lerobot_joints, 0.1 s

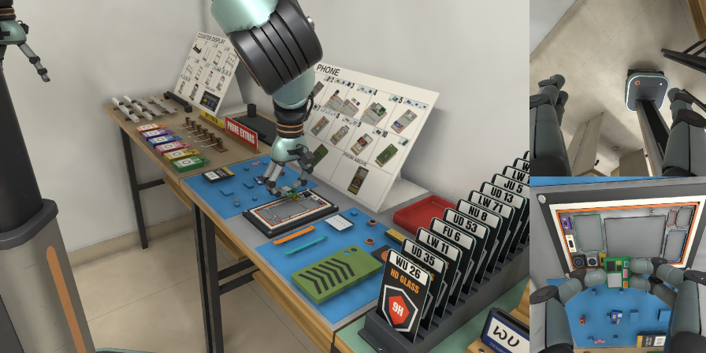R joints -26 38 94 37 -68 -128, 270 -439 819, -1 0 -100, -65 76 0, 26, tips 0 -22 130, 12 21 130, -12 21 131. L joints 14 20 102 21 -115 95, 469 331 1028, 0 0 -100, 0 -100 0, 126, tips 0 75 145, 12 -74 147, -12 -74 147. Torso joints 890. Base. Camera -541 -486 1283, 88 11 -46, 12 -99 0
{"right_j1.pos": -25.7, "right_j2.pos": 37.6, "right_j3.pos": 94.0, "right_j4.pos": 36.5, "right_j5.pos": -67.7, "right_j6.pos": -128.3, "right_grip.pos": 20, "right_thumb_x.pos": 0.0, "right_thumb_y.pos": -21.7, "right_thumb_z.pos": 129.6, "right_index_x.pos": 11.5, "right_index_y.pos": 21.1, "right_index_z.pos": 130.3, "right_middle_x.pos": -11.5, "right_middle_y.pos": 20.8, "right_middle_z.pos": 130.8, "left_j1.pos": 13.6, "left_j2.pos": 19.7, "left_j3.pos": 102.5, "left_j4.pos": 21.4, "left_j5.pos": -115.3, "left_j6.pos": 94.7, "left_grip.pos": 100, "left_thumb_x.pos": 0.0, "left_thumb_y.pos": 75.1, "left_thumb_z.pos": 145.4, "left_index_x.pos": 11.5, "left_index_y.pos": -74.1, "left_index_z.pos": 146.5, "left_middle_x.pos": -11.5, "left_middle_y.pos": -74.1, "left_middle_z.pos": 146.5, "t1.pos": 889.7, "forward.pos": 0.0, "left.pos": 0.0, "turn_left.pos": 0.0}

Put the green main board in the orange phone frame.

{"right_j1.pos": -27.1, "right_j2.pos": 42.8, "right_j3.pos": 89.9, "right_j4.pos": 42.9, "right_j5.pos": -63.0, "right_j6.pos": -131.0, "right_grip.pos": 8, "right_thumb_x.pos": 0.0, "right_thumb_y.pos": -18.9, "right_thumb_z.pos": 128.2, "right_index_x.pos": 11.5, "right_index_y.pos": 20.1, "right_index_z.pos": 129.9, "right_middle_x.pos": -11.5, "right_middle_y.pos": 18.0, "right_middle_z.pos": 129.9, "left_j1.pos": 13.6, "left_j2.pos": 19.7, "left_j3.pos": 102.5, "left_j4.pos": 21.4, "left_j5.pos": -115.3, "left_j6.pos": 94.6, "left_grip.pos": 100, "left_thumb_x.pos": 0.0, "left_thumb_y.pos": 75.2, "left_thumb_z.pos": 145.4, "left_index_x.pos": 11.5, "left_index_y.pos": -74.1, "left_index_z.pos": 146.5, "left_middle_x.pos": -11.5, "left_middle_y.pos": -74.1, "left_middle_z.pos": 146.5, "t1.pos": 889.7, "forward.pos": -0.1, "left.pos": 0.0, "turn_left.pos": 0.0}
